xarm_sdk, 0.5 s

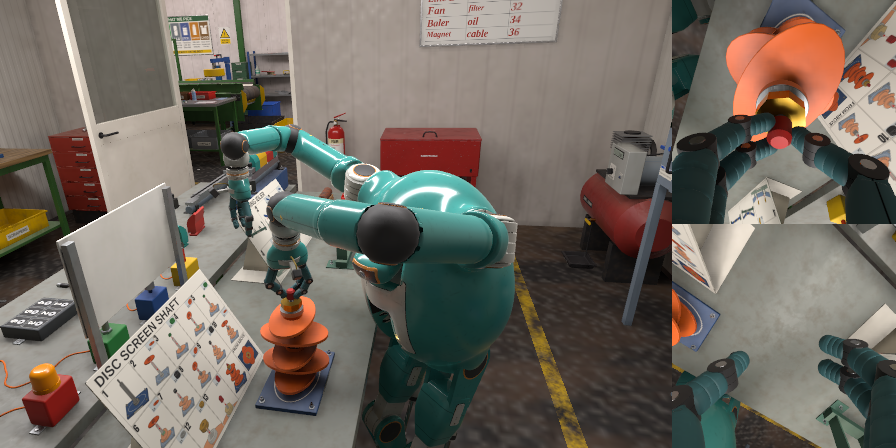R 361 -356 1096, 1 0 -100, 1 -100 0, 59, tips 0 -39 146, 12 37 147, -12 37 146. L 360 -42 1042, -6 -24 -97, 98 -18 -1, 9, tips 0 13 144, 12 -15 145, -12 -12 146. Base. Camera 678 806 1580, -43 -82 -38, -88 48 -4
right.set_servo_cartesian([361.1, -356.1, 1096.3, 180.0, -0.4, 0.8])
right.set_gripper_position(397)
right.move_thumb(0.0, -38.6, 145.6)
right.move_index(11.5, 37.4, 146.6)
right.move_middle(-11.5, 37.2, 146.5)
left.set_servo_cartesian([360.3, -41.5, 1042.4, -179.1, 14.3, 79.6])
left.set_gripper_position(62)
left.move_thumb(0.0, 12.5, 144.0)
left.move_index(11.5, -15.4, 145.4)
left.move_middle(-11.5, -12.2, 145.9)
base.move(0.0, 0.0, 0.0)

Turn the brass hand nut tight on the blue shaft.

right.set_servo_cartesian([361.3, -356.6, 1096.6, 180.0, -0.4, 0.8])
right.set_gripper_position(400)
right.move_thumb(0.0, -39.3, 145.6)
right.move_index(11.5, 37.1, 146.7)
right.move_middle(-11.5, 37.6, 146.5)
left.set_servo_cartesian([359.2, -42.1, 1047.4, -178.8, 14.0, 79.7])
left.set_gripper_position(0)
left.move_thumb(0.0, -1.9, 137.5)
left.move_index(11.5, -3.2, 141.6)
left.move_middle(-11.5, -0.4, 141.2)
base.move(0.0, 0.1, 0.0)
